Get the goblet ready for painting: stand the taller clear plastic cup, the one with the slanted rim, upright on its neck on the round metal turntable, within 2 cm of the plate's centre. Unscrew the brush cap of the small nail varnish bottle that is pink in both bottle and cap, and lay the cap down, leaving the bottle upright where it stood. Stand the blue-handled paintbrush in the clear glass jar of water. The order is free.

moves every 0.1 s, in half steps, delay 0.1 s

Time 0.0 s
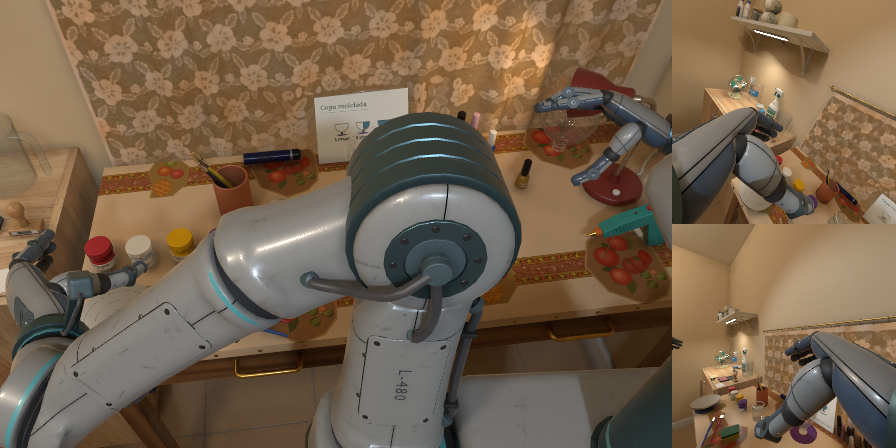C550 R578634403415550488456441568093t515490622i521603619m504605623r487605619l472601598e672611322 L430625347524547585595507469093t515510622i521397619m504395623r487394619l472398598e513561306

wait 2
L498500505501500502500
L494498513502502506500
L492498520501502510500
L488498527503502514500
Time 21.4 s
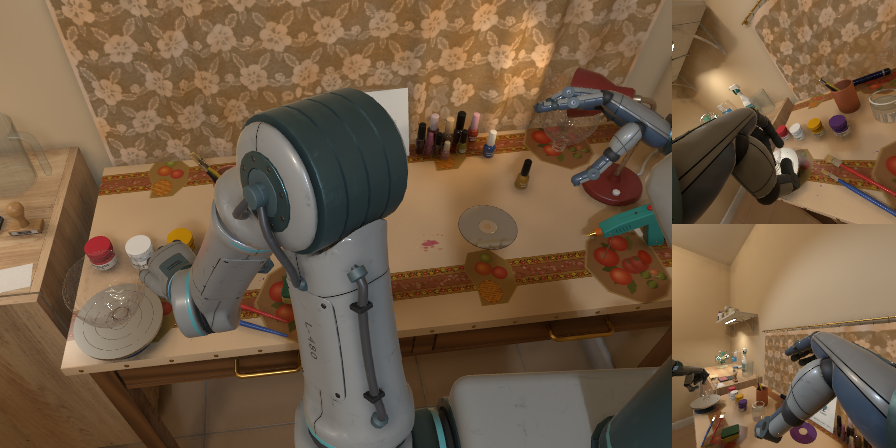C550 R578634403415550488456441568093t515490622i521603619m504605623r487605619l472601598e672611322 L444678374490596525563525427004t518469604i518436605m506463587r492469578l482468571e497565318

L529528509488532508500
L527534510488532508500
L525540510489532510500
L522544509489532510500
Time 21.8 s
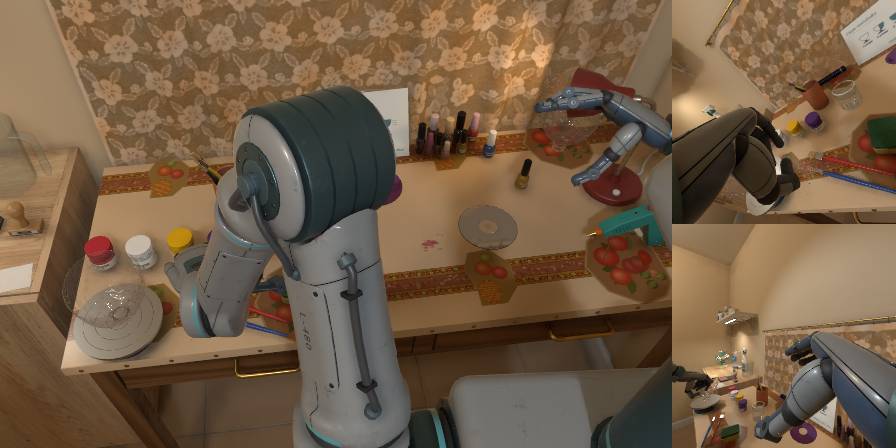C550 R578634403415551488456441568093t515490622i521603619m504605623r487605619l472601598e672611322 L450685376489597519542522412004t518469604i518436605m506463587r492469578l482468571e496567322

L522546507489532510500
L520548508489532510500
L518548509489532510500
L520548508489532510500
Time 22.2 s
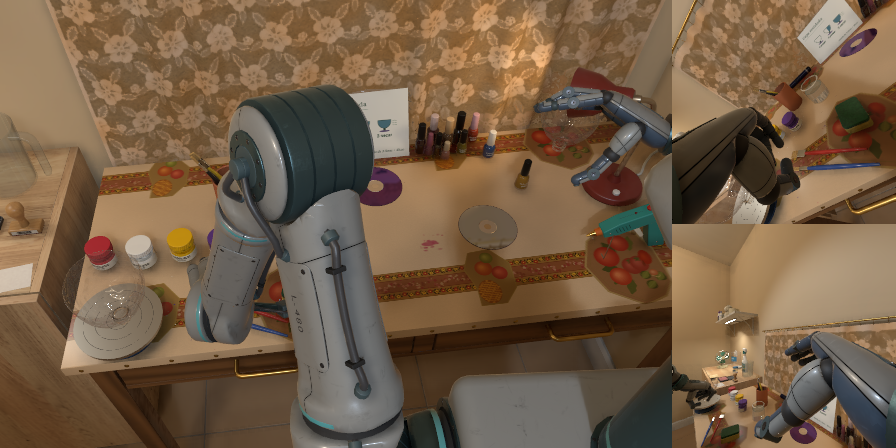C550 R578634403415551488456441568093t515490622i521603619m504605623r487605619l472601598e672611322 L454695377485598514517516403004t518469604i518436605m506463587r492469578l482468571e493573331

L520548508489530510500
L520548508488530508500
L520548508488532508500
L519546506489532510500
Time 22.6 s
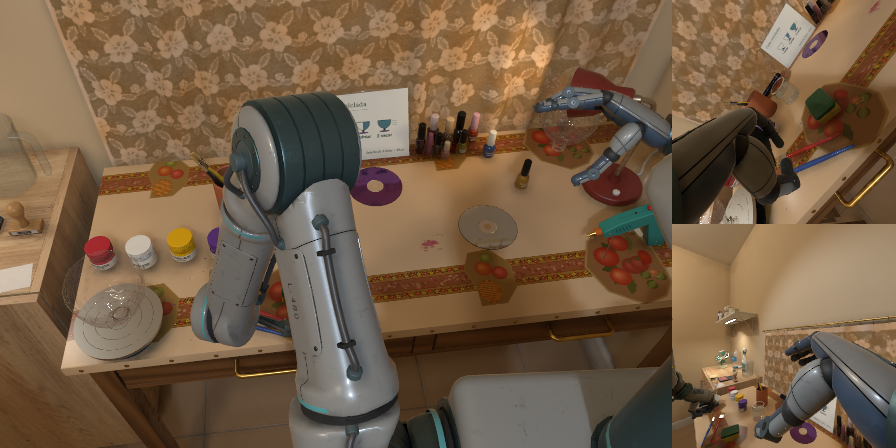C550 R578634403415550488456441568093t515490622i521603619m504605623r487605619l472601598e672611322 L459706379480598509492508401004t518469604i518436605m506463587r492469578l482468571e491580339

L519542506491528510500
L515532506494520506500
L510520503495512504500
hold
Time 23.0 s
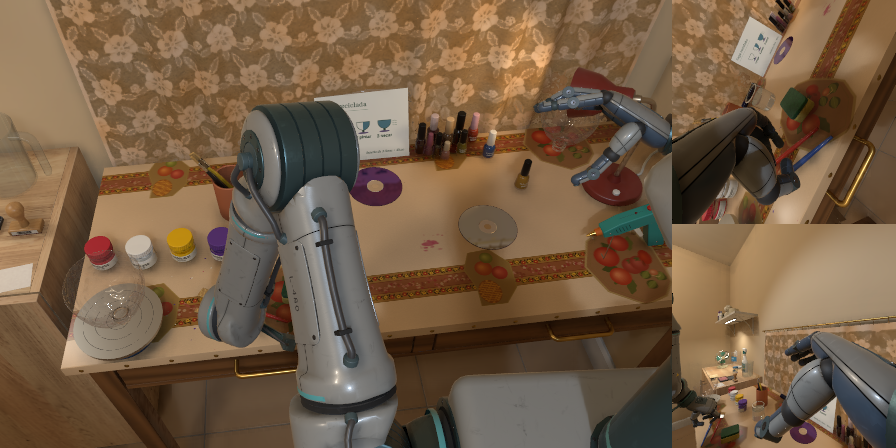C550 R578634403415550488456441568093t515490622i521603619m504605623r487605619l472601598e672611322 L462714380476597507474501403004t518469604i518436605m506463587r492469578l482468571e491586345

L500500500500502500500
hold
hold
L498512501
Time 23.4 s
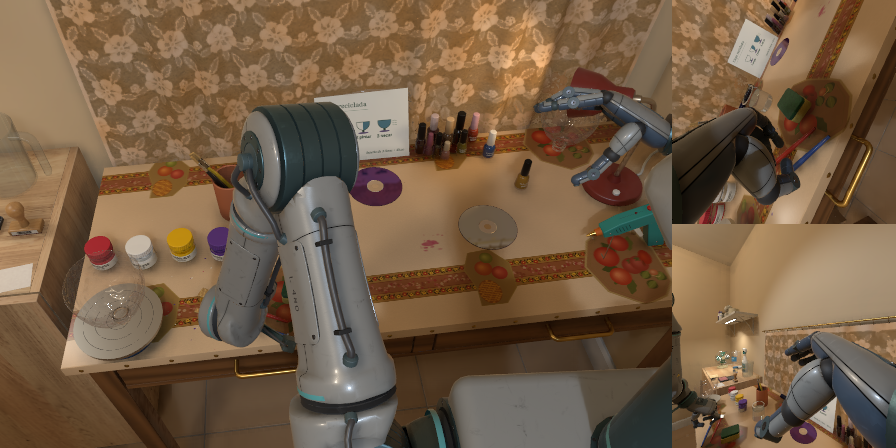C550 R578634403415550488456441568093t515490622i521603619m504605623r487605619l472601598e672611322 L462714380476597507472500404004t518469604i518436605m506463587r492469578l482468571e491587346

L496524501500502500500
L497532503500504500500
L496536501500504500500
L498532501
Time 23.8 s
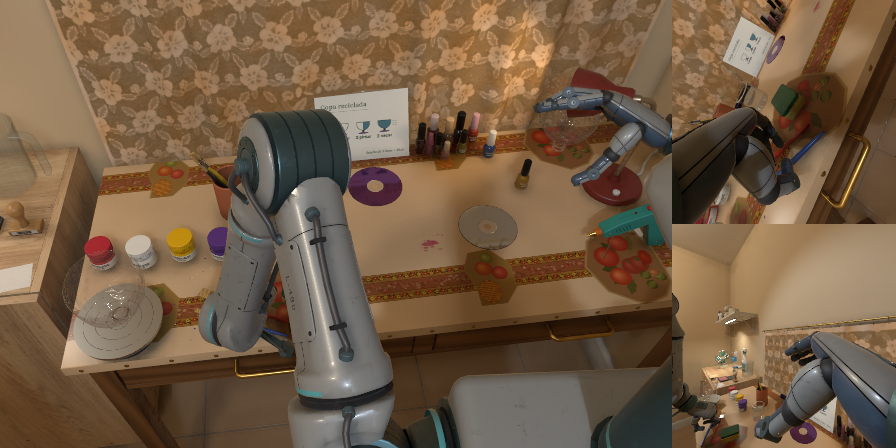C550 R578634403415550488456441568093t515490622i521603619m504605623r487605619l472601598e672611322 L461720381476597507471500404004t518469604i518436605m506463587r492469578l482468571e489591348

L500526500500502500500
L500522500
L500518500
L500512500
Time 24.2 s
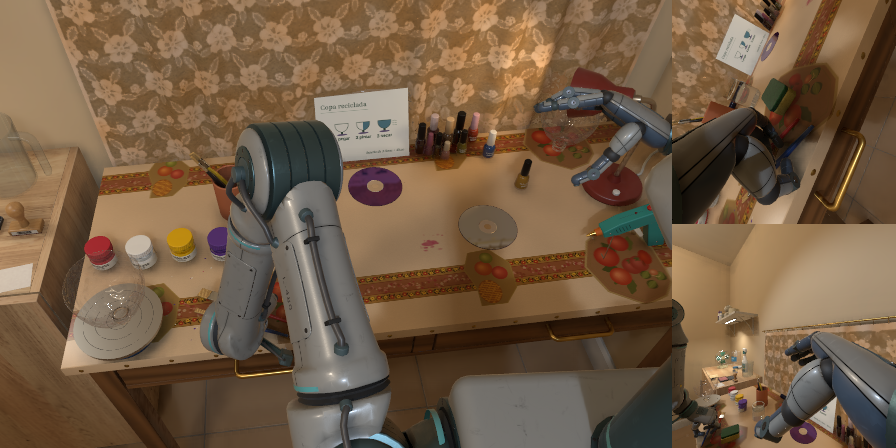C550 R578634403415550488456441568093t515490622i521603619m504605623r487605619l472601598e672611322 L461725381476597508470500405004t518469604i518437604m506463587r492469578l482468571e487597351

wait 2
Li499498502
L501506497i499497502
L501504497i499497503
L499504498i499497503
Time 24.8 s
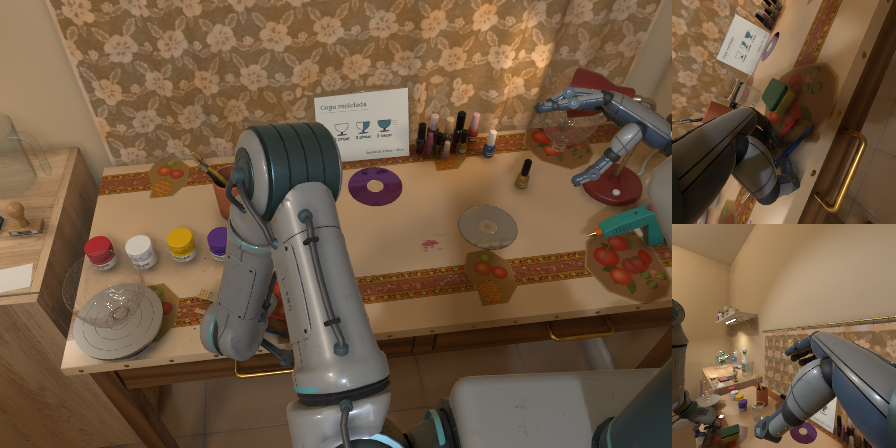C550 R578634403415550488456441568093t515490622i521603619m504605623r487605619l472601598e672611322 L461725381476597508470501405004t518469604i518437604m506463587r492469578l482468571e487597351

L499504498
L499502498i499496503
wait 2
Lt500495500i500503501
Li501504500
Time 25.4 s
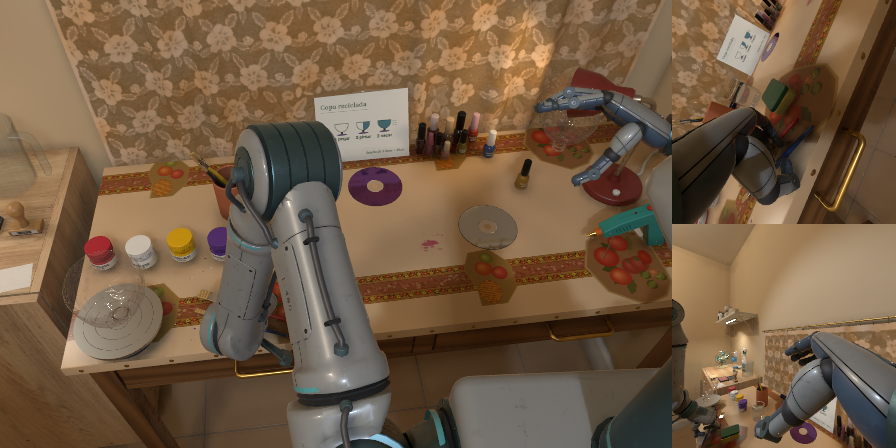C550 R578634403415550488456441568093t515490622i521603619m504605623r487605619l472601598e672611322 L461725381476597508470500405004t518469604i518436605m506463587r492469578l482468571e487597351

Li501505499
L499502498t500498500i501505499
Lt500498500i501505499
Lt500498500i500505499
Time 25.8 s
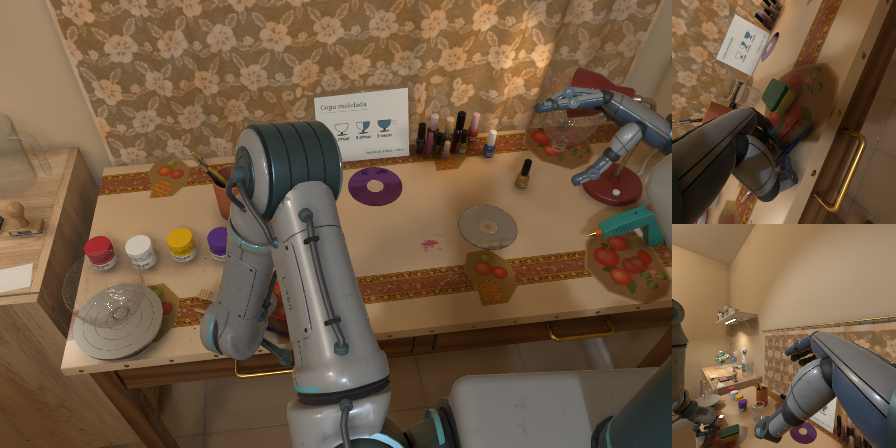C550 R578634403415550488456441568093t515490622i521603619m504605623r487605619l472601598e672611322 L461725381476597508470500405000t518464604i519441604m506463587r492469578l482468571e487597351

Lt500497500i500502499
L500502500t500500499m500501499
Lt501498497i501503498m500502496r500501496l501501497
hold
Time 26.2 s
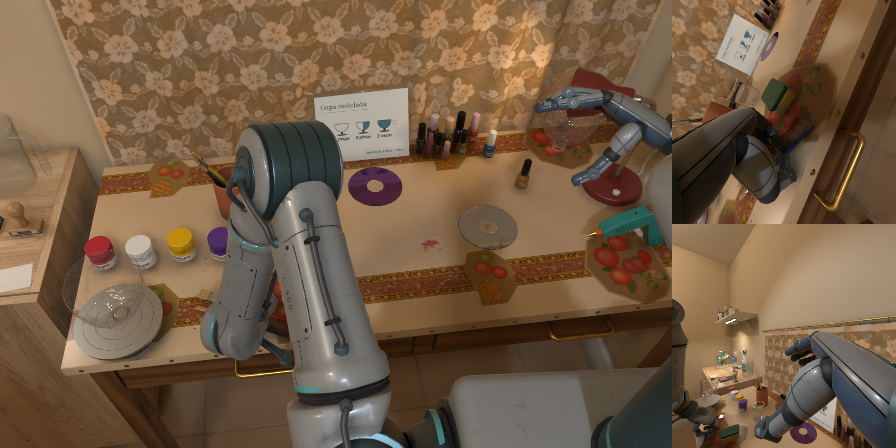C550 R578634403415550488456441568093t515490622i521603619m504605623r487605619l472601598e672611322 L461725380476597508470500405000t517463604i519444604m506463587r492469578l482468571e487597351

L500502500t501496498i501504498m500502496r500501496l502501496
L500504500t500497499m500502496r500501496l502501496
Lm500502496r500501496
Lm500501496r500501496l501501496
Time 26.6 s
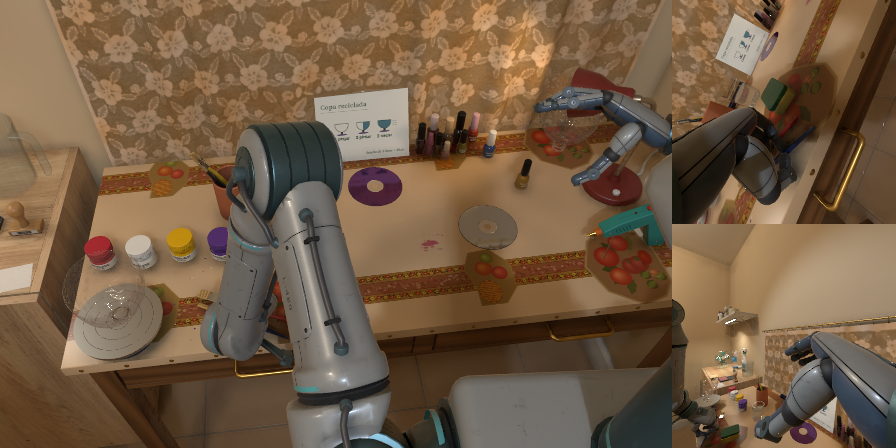C550 R578634403415550488456441568093t515490622i521603619m504605623r487605619l472601598e672611322 L461725381476597508470500405000t518462604i520445603m507466582r492470574l483469566e487597351

Lm500501496r500501496l501500497
Lt500497498m500501496r500501496l501500497
hold
Lm500500497r500500497l500499498
hold
L500502500
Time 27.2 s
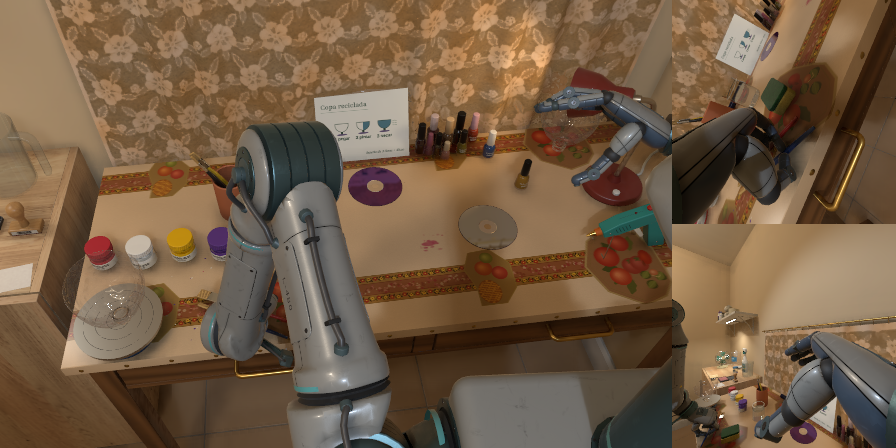C550 R578634403415550488456441568093t515490622i521603619m504605623r487605619l472601598e672611322 L461725380476597508470500405000t518462604i520445603m507468575r492472568l483469559e487597351

L500496500m500500498r499500498
L498488501
L498482501
L500478500
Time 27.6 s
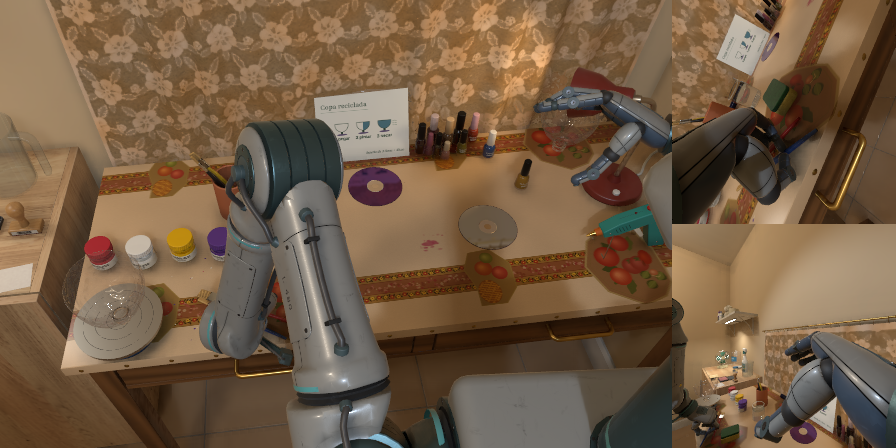C550 R578634403415550488456441568093t515490622i521603619m504605623r487605619l472601598e672611322 L461723381476597508470500405000t518462604i520445603m507468573r492471567l483469559e487596351

L502466499r500499498
L501450502
L500432506500496494500
L500420513502492487500
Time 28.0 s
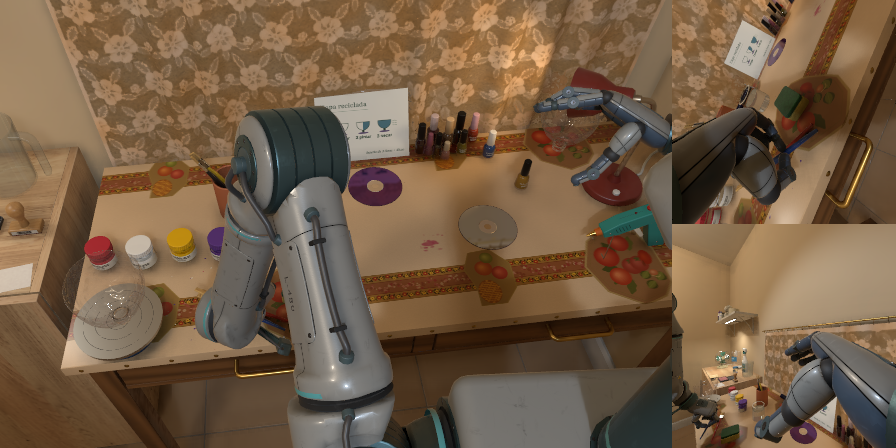C550 R578634403415550488456441568093t515490622i521603619m504605623r487605619l472601598e672611322 L461715381476597508470500405000t518462604i520445603m507468572r492471566l483469558e489589347

L501430521503488478500
L499444528503484472500
L498452532503482467500
L500456532503482467500
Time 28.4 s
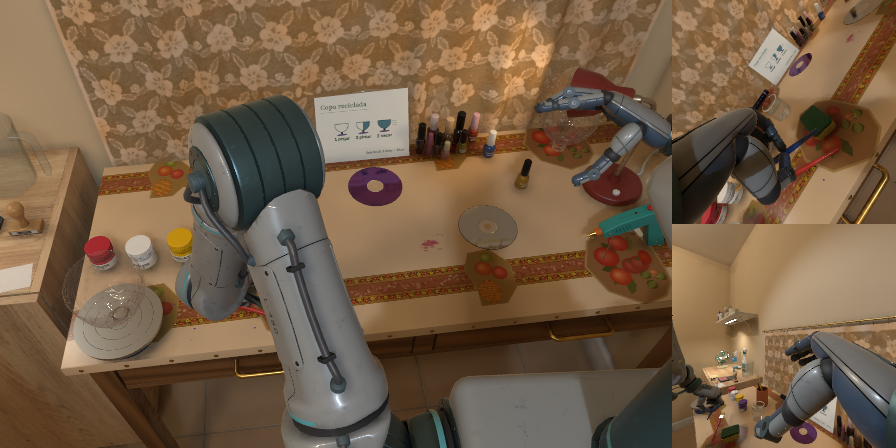C550 R578634403415550488456441568093t515490622i521603619m504605623r487605619l472601598e672611322 L462700386493599508480507402000t518462604i520445603m507468572r492471566l483469558e483578334

L500456530504484469500
L500454532506484468500
L502456531505482466500
L502456531505482466500
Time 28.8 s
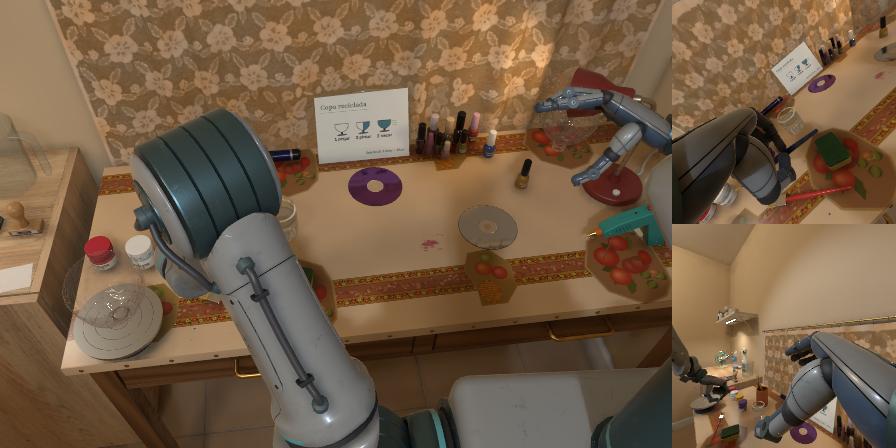C550 R578634403415550488456441568093t515490622i521603619m504605623r487605619l472601598e672611322 L463690393516598512495513401000t518462604i520445603m507468572r492471566l483469558e476575325

L502458531504484469500
L503458533504484469500
L505460539505482466500
L508462542505482466500
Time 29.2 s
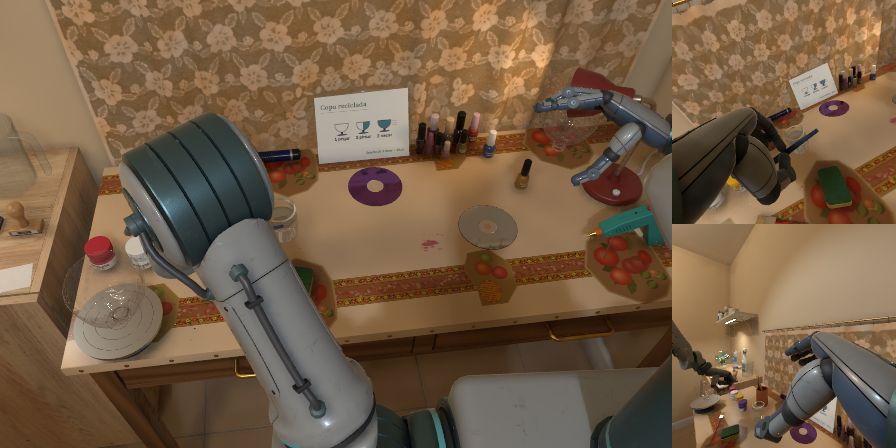C550 R578634403415550488456441568093t515490622i521603619m504605623r487605619l472601598e672611322 L464681400537591518512515402000t518462604i520445603m507468572r492471566l483469558e474574323

L513468549504482469500
L515470556504484469500
L517474562506484468500
L519476567506482468500e492518520
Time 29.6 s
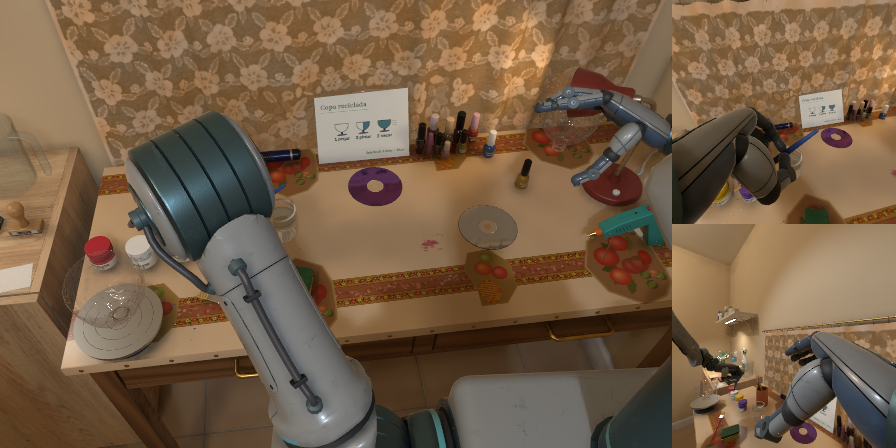C550 R578634403415550488456441568093t515490622i521603619m504605623r487605619l472601598e672611322 L468673412555579527528513405000t518462604i520445603m507468572r492471566l483469558e474576326

L522478569504482469500e493520522
L522478569504482469500
L524478570506482468500
L524480570506482468500
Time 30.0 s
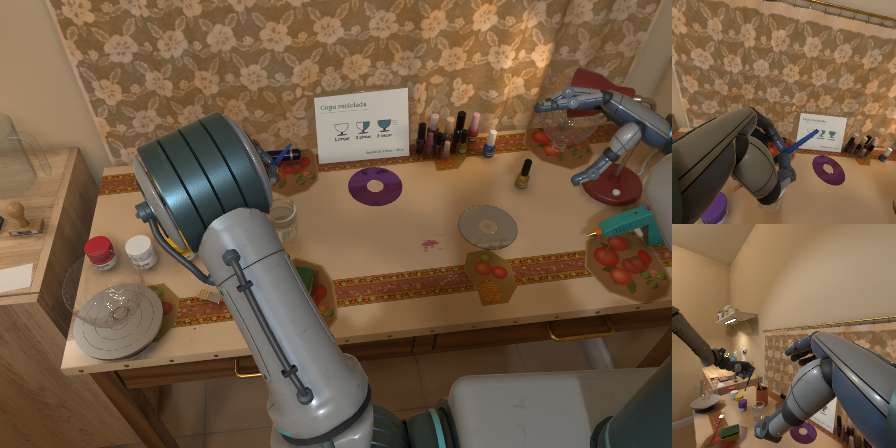C550 R578634403415551488456441568093t515490622i521603619m504605623r487605619l472601598e672611322 L473668428568563537543507410000t518462604i520445603m507468572r492471566l483469558e473580331

L522490564505484471500
L519502555504488475500
L511518532502492487500
L503528509
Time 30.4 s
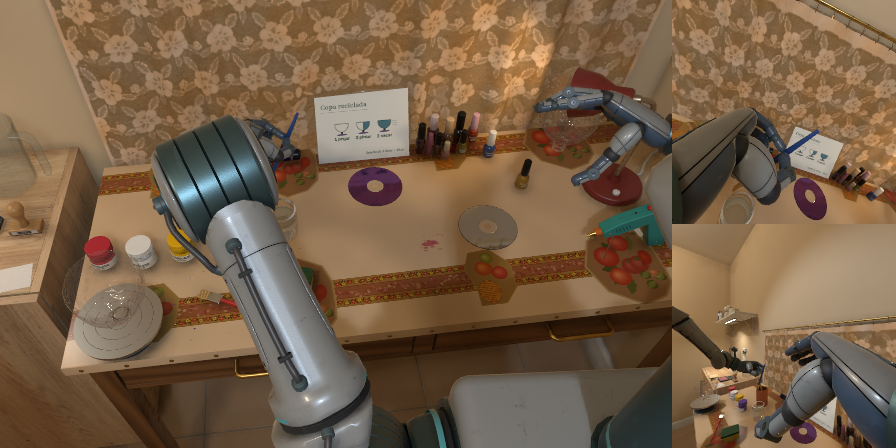C550 R578634403415551488456441568093t515490622i521603619m504605623r487605619l472601598e672611322 L478666441575548546552500415000t518462604i520445603m507468572r492471566l483469558e473586337

L500520500
hold
hold
L512508498
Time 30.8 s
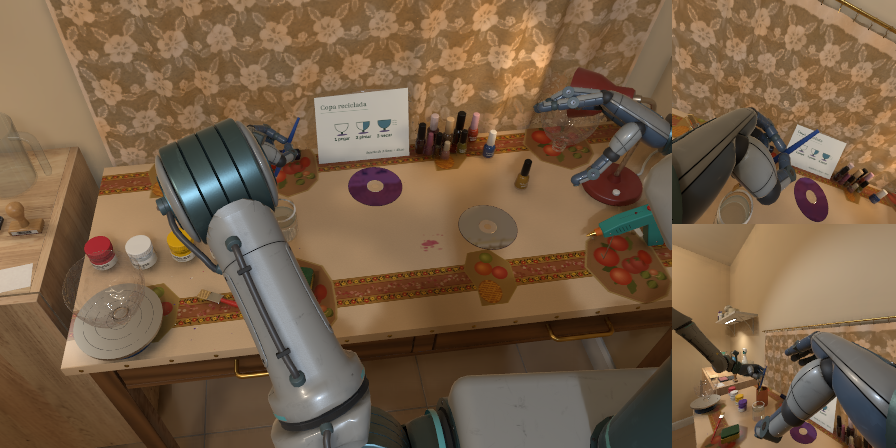C550 R578634403415550488456441568093t515490622i521603619m504605623r487605619l472601598e672611322 L478669441575547547553500415000t518462604i520445603m507468572r492471566l483469558e473589340

L525518498
L532528500
L532532500
L522540497
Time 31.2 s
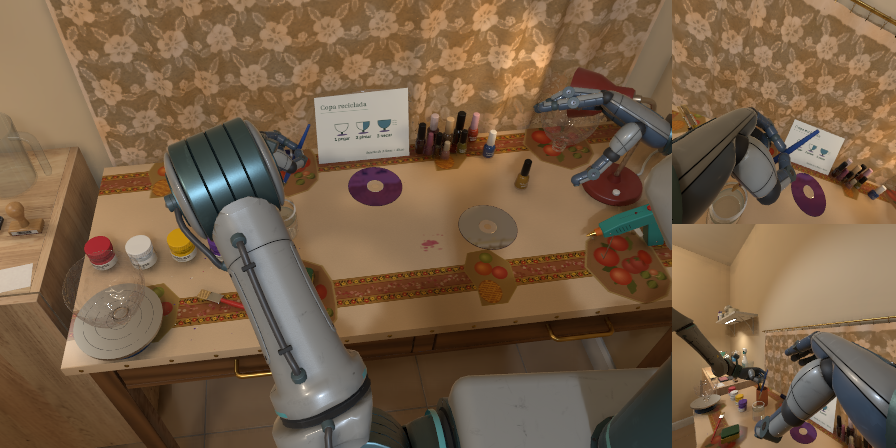C550 R578634403415550488456441568093t515490622i521603619m504605623r487605619l472601598e672611322 L483674441575547547553500415000t518462604i520445603m507468572r492471566l483469558e474590341

L505548496
L490552497
L482554496
L481550494
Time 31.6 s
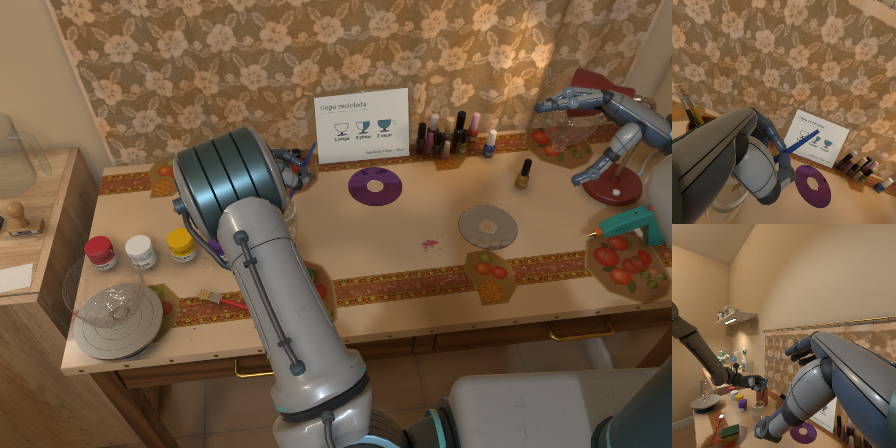C550 R578634403415550488456441568093t515490622i521603619m504605623r487605619l472601598e672611322 L484684440575547547553500415000t518462604i520445603m507468572r492471566l483469558e474596345

L482546496
L486536496
L490526497
L493518498
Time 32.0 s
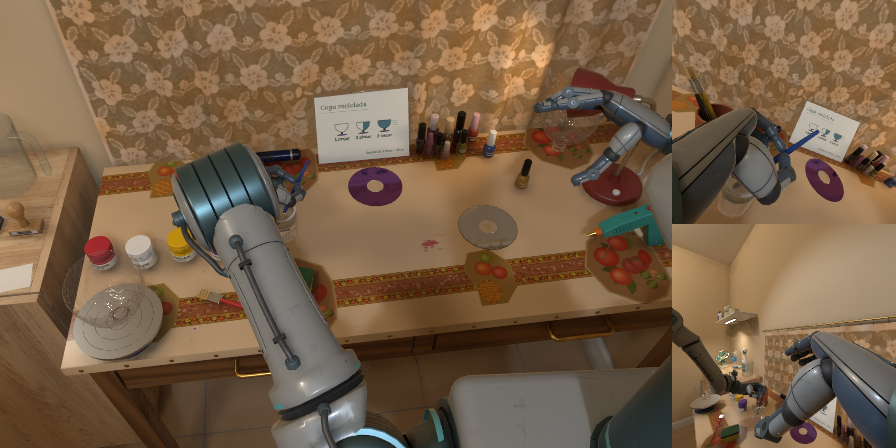C550 R578634403415551488456441568093t515490622i521603619m504605623r487605619l472601598e672611322 L480693439575547547553500415000t518462604i520445603m507468572r492471566l483469558e472603348

L493516498
L496510499
hold
hold
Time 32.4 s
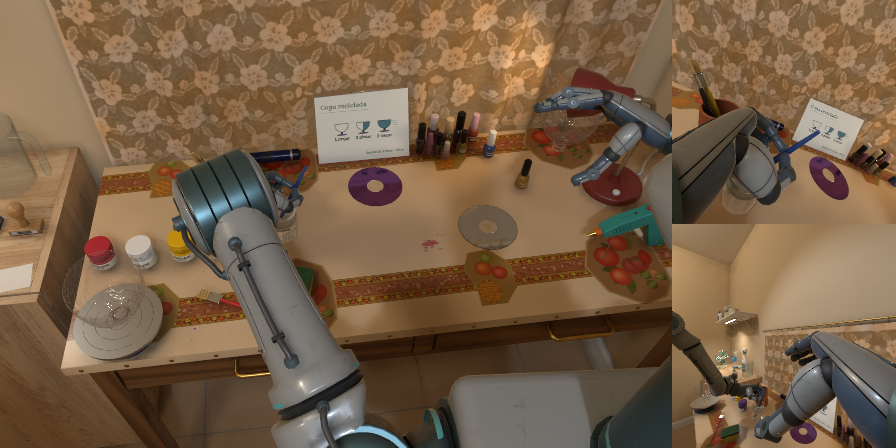C550 R578634403415550488456441568093t515490622i521603619m504605623r487605619l472601598e672611322 L479696439575547547553500415000t518462604i520445603m507468572r492471566l483469558e471606349

Lt501498499i500503499m500500501r500500499l501500502
Lt501499499i500502499m500499503r500500501l501500503
Ri499500500m500495501r500499500 Lm500499504r500500502l501500504
Ri497500500m500474499r500482503l500494503 Lm500499504
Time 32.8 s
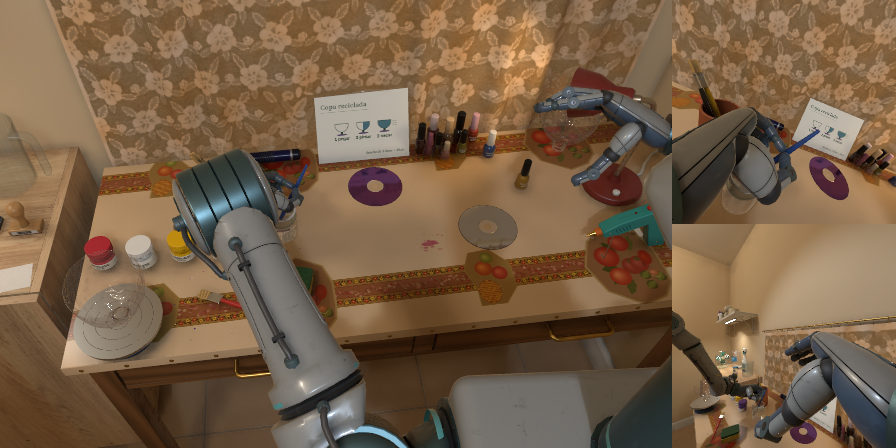C550 R578634403415550488456441568093t515490622i521603619m504605623r487605619l472601598e672611322 L479696439574547547553500415000t518462604i520445603m507467574r492471567l483469560e471606349

Ri495500500m501447484r501452496l501474507 Lr499500501l500500503
Rm502442468r502438475l507445495
Rm502461467r503450462l509442475
Ri499500500r503474464l507461467
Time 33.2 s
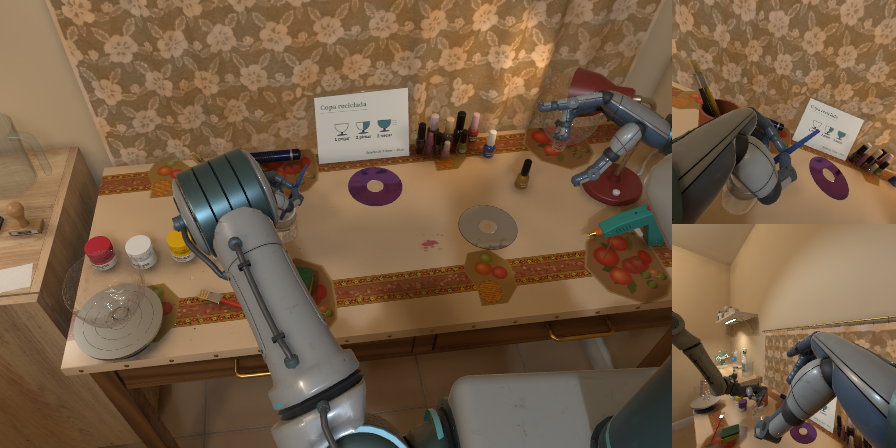C550 R578634403415550488456441568069t515490622i516603619m505545602r489547607l476559602e672611322 L479696439574547547553500415000t519462604i520445603m507467577r492471570l483469562e471606349

Rm501495491r501492484l503486478
Rr501498496l503497490
R501500502t500506500i499495502r500499496l502499496 Lt500499499m500500501
R499502515496506501500t500512500i499489503 Li500501500m500500501r500500499
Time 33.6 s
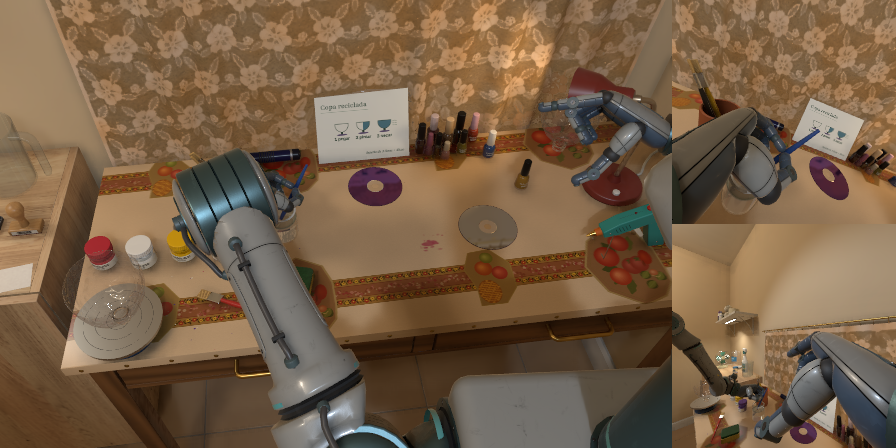C550 R578634403415550488456441568064t515490622i516603619m506536587r491532583l481533573e672611322 L479696439574547547553500415000t519462604i520445603m507467577r491471570l483469562e471606349

R498504532492514503500t500512500i500489503 Lt500501500i500499500m500500499r500500499l500500499
R497504552491522503500t500511500i500489502 Lt500504500i500497501m500500499r499500500l500500499
R495506565489528504500t500512500i500488502 Lt500506501i499495501r499500500l500500501
R493508572485532505500t500510500i500490501 Lt498514501i498484502m500499503r500499503l500500504
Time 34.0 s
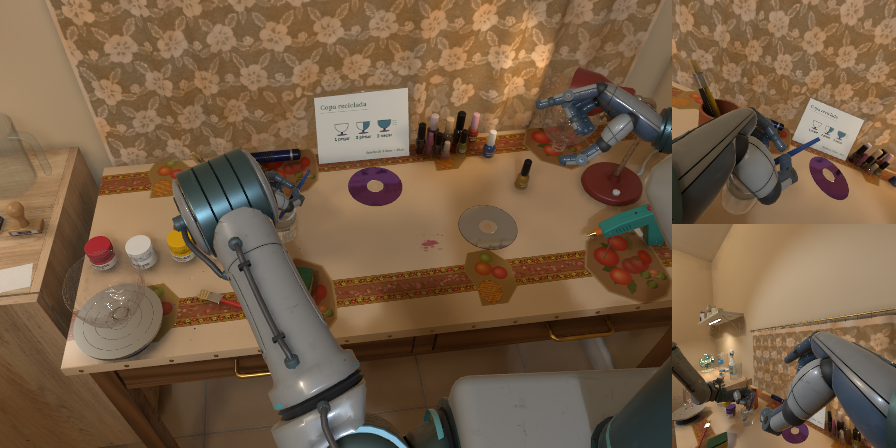C550 R578635412412548495465445576043t515505622i515589622m506536587r491532579l482532571e671611324 L479696439574547547553500415000t519465604i520443604m507467577r491471570l482469561e471606349

R494506574485532505500t500508500i500485501 Lt499511500i498486501l500499506
R496506573487532506500t500505500i500488500 Lt499507500m500499503r500499503l500499506
R496506573487532506500t500504500i500491500 Lm500498507r500499503l500499505
R494506574485534505500t500505500i500491500 Lr500499503
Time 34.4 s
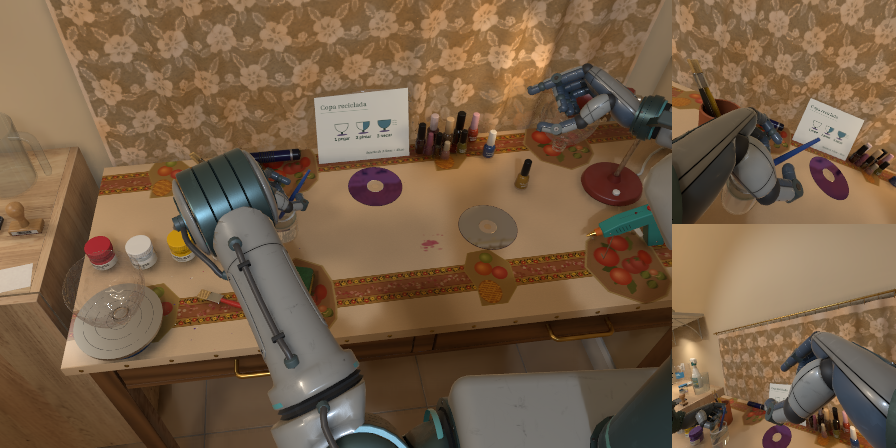C550 R576636429411544511487453587024t515515622i515573623m507536587r491532579l482532571e668611331 L479696439574547547553500415015t517477604i517428605m507465580r491469575l482469567e471606349

R493506572487532505500t500507500 L497500499r500499502
R493506570487530505500t500508500 L489494493r500500501l501499502
R494506570487530505500t500510500 L480488486r500500501
R496504569487532505500t500507498i501491498m500500499r500499498l500500499 L473482482
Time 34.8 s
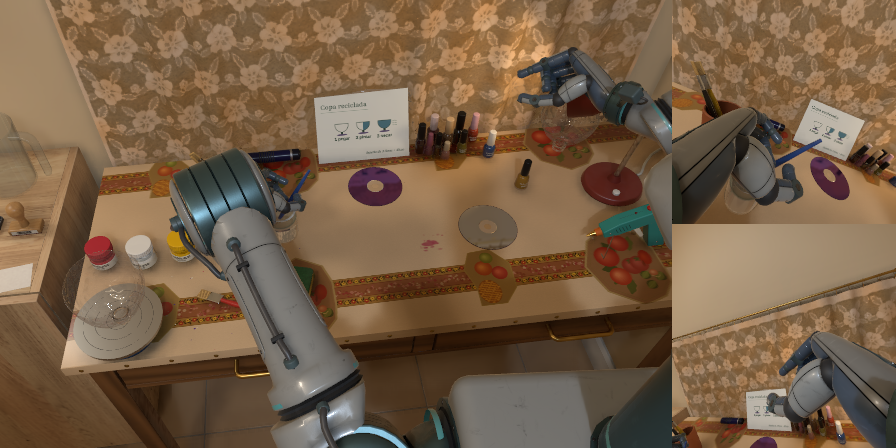C550 R574637445413543526509462592013t515523622i515565623m507536587r491532579l482532571e664618339 L477695438574548547553500415016t517477605i517428605m507464586r491468578l482468570e470605348

R500504574486534507500t500502500i500499500r500500499l501500500 L467478478
R499502577486534507500t501508498i501493499r500500498 L454468471
R494502576487534506500t502521493i503482494m500499496r500499496l501499497 L444456466
R492502575487534505500t500501500i500504500m500500501r500500499l500500501 L449432469
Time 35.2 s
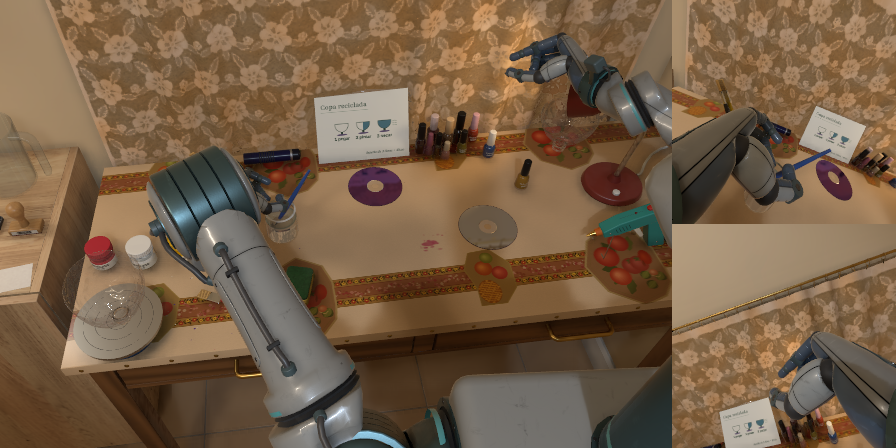C550 R574638461419543541532474591001t516532621i516559622m507536586r491531578l482532570e657631348 L469689433574547547554500416016t517477605i517428605m507464586r491468578l482468570e467601344

R493502570487532505500i498511502 L466412476
R494502557491526503500 L480404486
R497502541493518504500 L486408490
R500498523497510503500 L490430495
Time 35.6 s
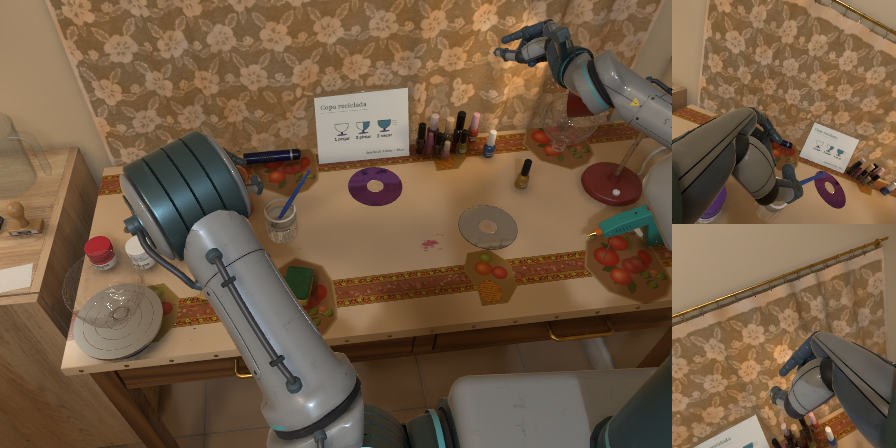C550 R573640475427545552550483585005t515531621i515565623m507536587r491532578l482532570e645632357 L462670428574547547554500416016t517477605i517428605m507464586r491468578l482468570e467589335

R499498509 L492454496
L497476499
L500492500
hold
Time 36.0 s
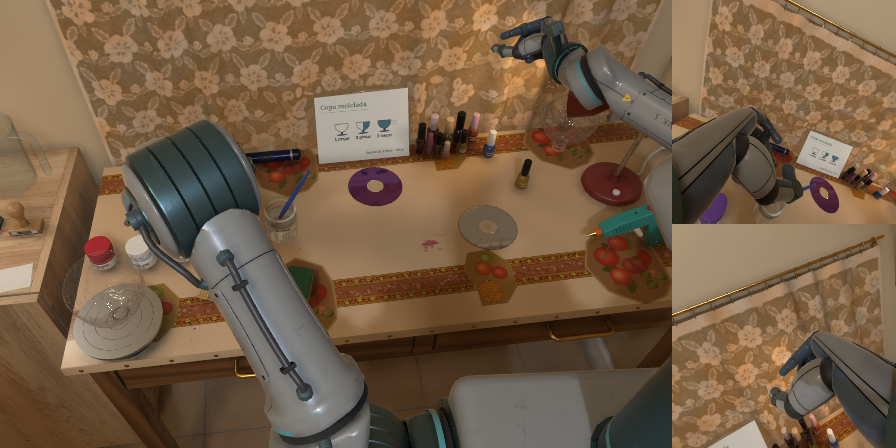C550 R572639477428544554553484583006t515530622i515565623m507536587r491532578l482532570e642632359 L461662427574547547553500415016t517477605i517428605m507464586r491468578l482468570e470583331

hold
hold
L503502501502500499500
L506502504506498498500e488504496
L511502509508498497500e484506495
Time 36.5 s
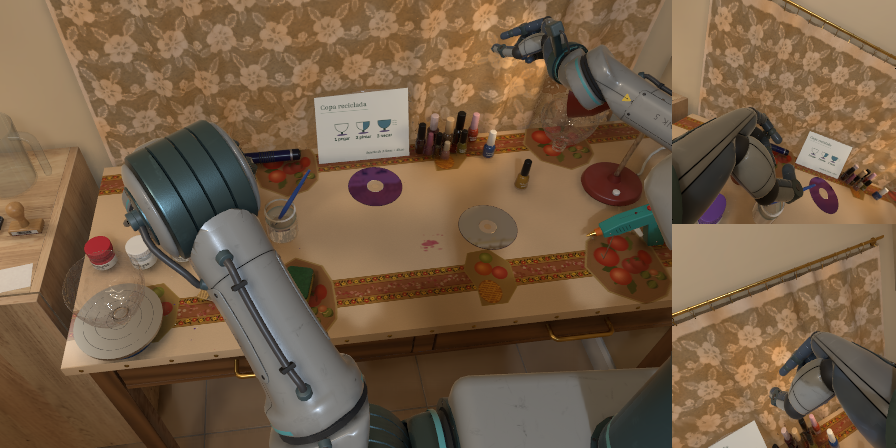C550 R573639477428544554553484583006t515530622i515565623m507536587r491532578l482532570e642632359 L461662428575547548553501415016t517477605i517428605m507464586r491468578l482468570e470583331

L517504513509498497500e484510497
L522506514514496497500e482514498
L525504517516492497500e477516495
L526502521517490494500e473518495
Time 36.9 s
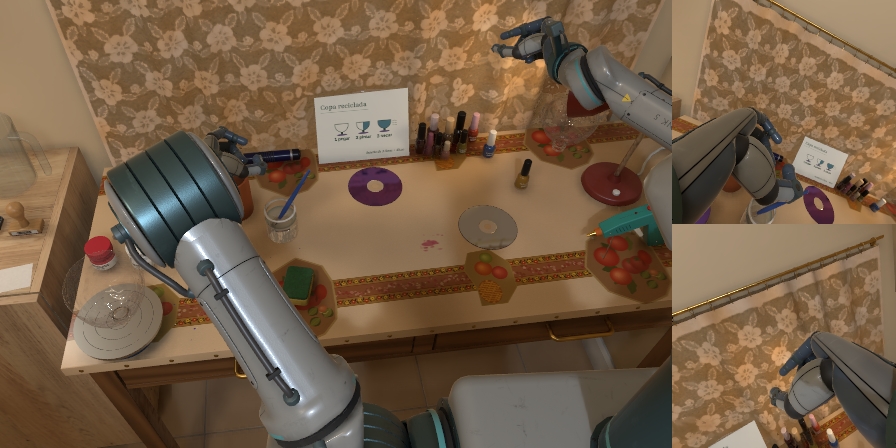C550 R573640477428544554553484583006t515530622i515565623m507536587r491532578l482532570e642632359 L465662431574541554556507417016t517477605i517428605m507464586r491468578l482468570e466585331

L528502520517488494500e468522494
L525500519518484496500e468526492
L525500519513480495500e464528489
L525500517511478494500e464530487
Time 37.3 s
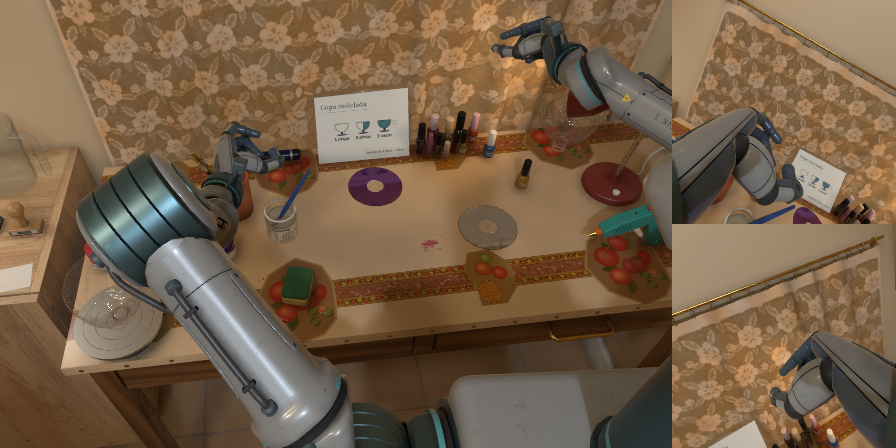C550 R573640477428544554553484583006t515530622i515565623m507536587r491532578l482532570e642632359 L470662435569531566565515425016t517477605i517428605m507464586r491468578l482468570e460590329

L522498516507476496500e461534486
L519498512501476497500e462536481
L519496506497478497500e461538480
L520494502492480494500e462540475
